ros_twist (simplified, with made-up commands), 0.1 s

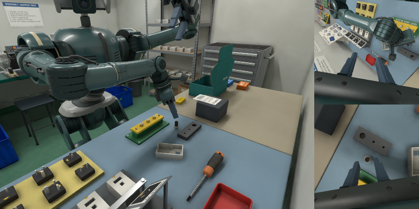R 425 104 78, 27 24 -93, 67 -74 1, 34. L 421 99 387, 14 -69 -71, -2 72 -69, 46. Base. Camera 775 -405 413, -59 68 -43, 76 65 -1

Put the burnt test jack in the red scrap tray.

right_twist: {linear: {x: 0.004, y: 0.002, z: -0.020}, angular: {x: 0.00, y: 0.00, z: 0.00}}
right_gripper: {position: 0.034}
left_twist: {linear: {x: 0.000, y: 0.000, z: 0.000}, angular: {x: 0.00, y: 0.00, z: 0.00}}
left_gripper: {position: 0.046}
cmd_vel: {linear: {x: 0.000, y: 0.000}, angular: {z: 0.00}}
